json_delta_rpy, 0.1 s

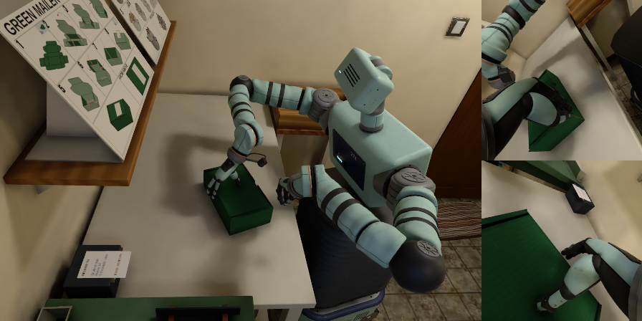R 537 -62 77, -8 -2 -100, 96 25 -9, 81, tips 13 -10 103, 18 88 105, 4 89 105. L 388 66 120, 1 0 -100, -13 99 0, 0, tips 11 -35 103, 19 -42 105, 4 -41 105. Base. Camera 776 648 824, -29 -72 -64, -95 31 8

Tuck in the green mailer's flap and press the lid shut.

{"right": {"position": {"x": -1.0, "y": 0.0, "z": 9.6}, "rotation": {"roll": -0.6, "pitch": 1.8, "yaw": 0.3}, "grip": 0.79, "thumb": {"thumb_x": -1.2, "thumb_y": 6.2, "thumb_z": -0.5}, "index": {"index_x": 0.0, "index_y": -5.4, "index_z": 0.1}, "middle": {"middle_x": 0.0, "middle_y": -5.6, "middle_z": 0.0}}, "left": {"position": {"x": 22.5, "y": 4.7, "z": 0.0}, "rotation": {"roll": -1.1, "pitch": -0.9, "yaw": 3.7}, "thumb": {"thumb_x": -0.4, "thumb_y": 5.4, "thumb_z": 0.8}, "index": {"index_x": -0.2, "index_y": -5.2, "index_z": 1.6}, "middle": {"middle_x": -0.4, "middle_y": -5.6, "middle_z": 0.5}}}
